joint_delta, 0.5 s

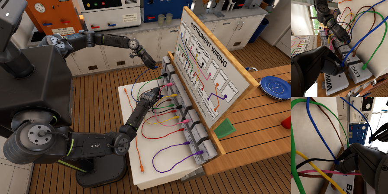R joints 37 0 -58 66 26 -33 -52, 580 125 864, 69 0 -72, 1 100 0, 3, tips 12 28 105, 14 49 106, 5 37 53, -8 36 47, -18 35 43. L joints 37 62 -46 91 102 -39 -102, 581 295 979, 70 0 -72, 0 100 1, 3, tips 14 -28 105, 13 -50 107, 5 -38 53, -8 -36 47, -18 -35 43. Torso joints 811. Base. Camera 353 -406 1661, 13 56 -82, 97 -24 -1

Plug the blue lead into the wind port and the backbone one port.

R513514511571495434522497t502510497i501488496m500500500r500500500l500499500 L534523506531498472547497t501488497i502512496m500500500r500500499l500500500 T461 B500500500
